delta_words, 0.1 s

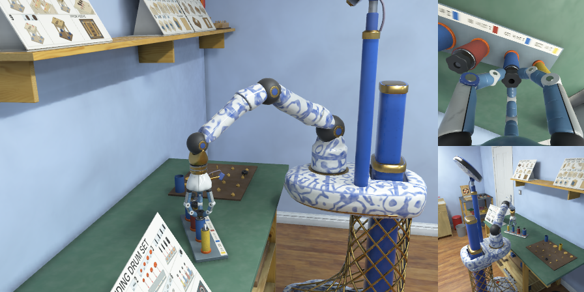R -84 649 1403, -1 100 0, 2 0 -100, 23, tips 0 -18 145, 17 10 146, -17 11 145. Base. Camera 772, -1 28 96, 100 3 0

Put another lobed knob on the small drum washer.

R right 0 cw 29 close 15t500518491i475486484m523486486 B500500500
